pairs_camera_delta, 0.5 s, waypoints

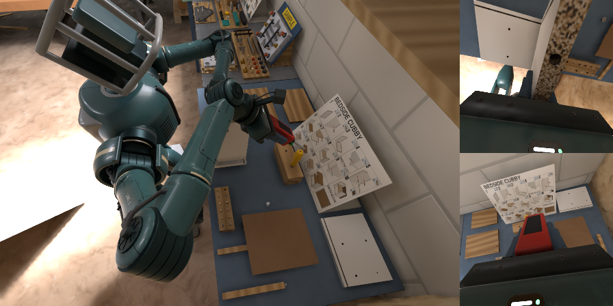R 135 -56 581, 69 30 66, 15 83 -53, 42. L -37 -71 829, -1 59 81, 15 80 -58, 16. Base. Camera 1712, 1 -53 -85

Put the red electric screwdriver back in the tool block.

R: position x=-1 y=-1 z=-1 rotation rx=+0.0 ry=+0.2 rz=-0.1 grip=-21 | L: position x=-1 y=+8 z=+14 rotation rx=+2.0 ry=+0.2 rz=-0.1 grip=-16 | base forward=+0 left=+0 turn_left=+0.0
